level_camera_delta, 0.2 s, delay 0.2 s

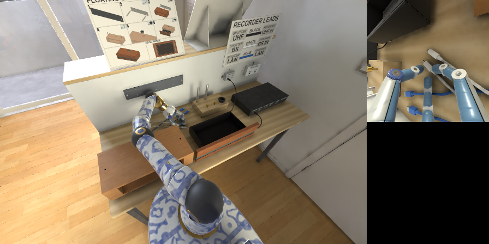R -14 719 644, 69 71 -11, -70 70 12, 21, tips 0 -18 147, 16 9 146, -16 9 147. Base. Camera 1523, 0 75 66, 100 0 0

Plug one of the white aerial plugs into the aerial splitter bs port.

R500510500500500500501t500500500i500500500m500500500 B500500500
